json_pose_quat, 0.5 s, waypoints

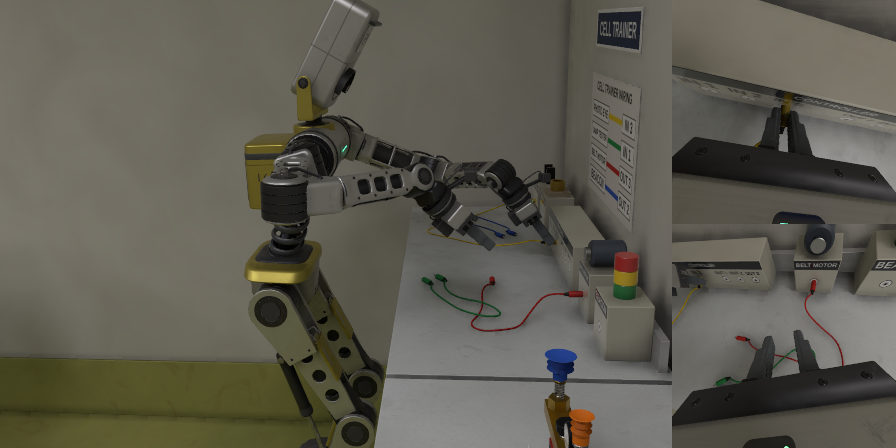R 439 -285 152, 67 25 -69, 34 -94 0, 28. L 617 46 54, 58 0 -81, 0 -100 0, 12. Base. Camera 353 -1710 600, -15 95 -27, 99 14 -5
{"right": {"position": [0.439, -0.285, 0.152], "rotation": [0.070, -0.906, -0.161, -0.384], "gripper": 0.028}, "left": {"position": [0.617, 0.046, 0.054], "rotation": [0.000, 0.952, -0.001, 0.307], "gripper": 0.012}, "base": [0.000, 0.000, 0.000]}

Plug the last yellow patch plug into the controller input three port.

{"right": {"position": [0.438, -0.285, 0.153]}, "left": {"position": [0.615, 0.046, 0.055], "rotation": [0.001, 0.951, -0.002, 0.308], "gripper": 0.028}}
